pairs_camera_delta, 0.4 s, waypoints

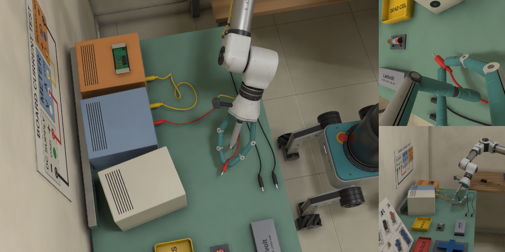R 102 98 1336, -25 86 44, 29 -37 88, 37, tips 0 53 155, 10 6 201, -9 5 201. Camera 1351, -2 -37 -93

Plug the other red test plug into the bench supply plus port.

position x=-45 y=-21 z=+11 rotation rx=+0.5 ry=+11.1 rz=+26.9 grip=-15 thumb thumb_x=+0 thumb_y=+0 thumb_z=+0 index index_x=-13 index_y=-1 index_z=-4 middle middle_x=+13 middle_y=-1 middle_z=-4
